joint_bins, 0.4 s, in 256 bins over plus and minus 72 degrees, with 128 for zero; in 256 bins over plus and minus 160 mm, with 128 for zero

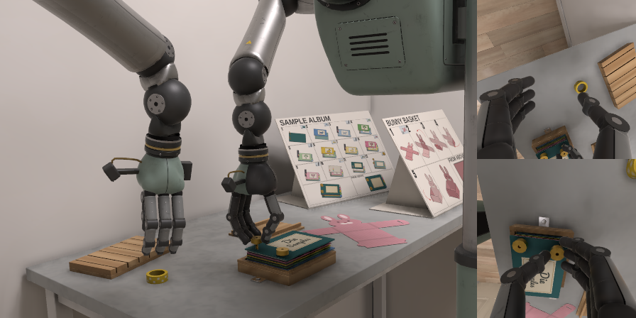R joints 99 -6 -128 110 -50 -4 -166, 346 32 78, -1 0 -100, 99 13 -1, 20, tips 0 -18 145, 23 14 146, 0 19 147, -23 13 146. L joints 94 56 -120 133 -65 -29 -44, 398 255 127, 22 2 -98, 88 -44 19, 69, tips 0 44 145, 23 -43 147, 0 -43 147, -23 -43 147. Torso joints 824. Base. Camera -289 830 376, 64 -76 -14, -77 -64 -4

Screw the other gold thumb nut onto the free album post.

128 127 128 128 128 127 129 8 128 132 127 128 126 127 128 126 128 128 126 127 128 128 128 128 128 128 128 141 128 128 128 128 128 128 128 128 128 128 128 128 128 128 128 128
